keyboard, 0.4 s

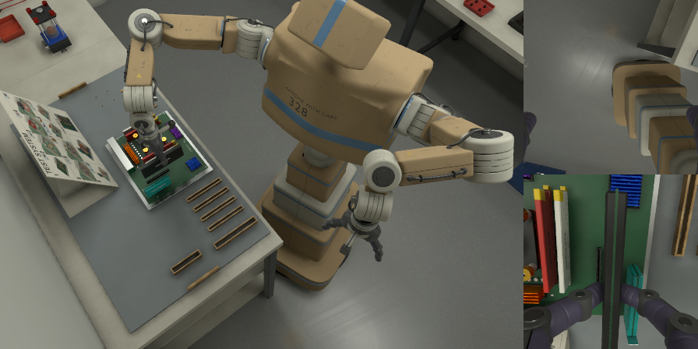R -341 1236 715, 2 100 -2, 60 -3 -80, 7, tips 0 -12 145, 0 12 146. L 221 1028 354, 0 100 0, -83 0 55, 126, tips 0 75 146, 0 -74 147. Base. Camera 1388, 0 88 47, 100 0 0

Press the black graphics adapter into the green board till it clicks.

R> a25 f40 s1 x7
